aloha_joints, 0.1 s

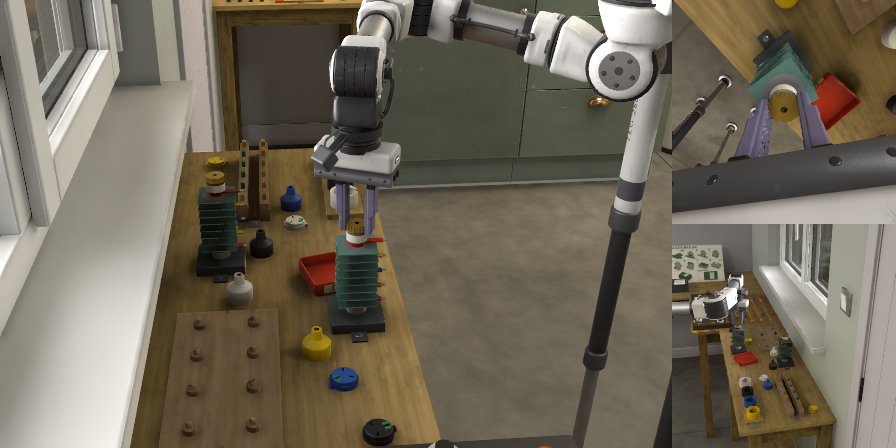R joints 33 98 -88 108 -81 90 10, 679 177 168, -1 0 -100, 92 -40 0, 27. Torso joints 657. Base. Camera 795 1219 737, -7 -87 -48, -100 8 0
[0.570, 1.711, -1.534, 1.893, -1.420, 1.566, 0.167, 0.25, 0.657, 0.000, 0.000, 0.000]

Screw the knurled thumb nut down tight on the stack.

[0.568, 1.741, -1.555, 1.891, -1.397, 1.537, 0.686, 0.00, 0.657, 0.000, 0.000, 0.000]
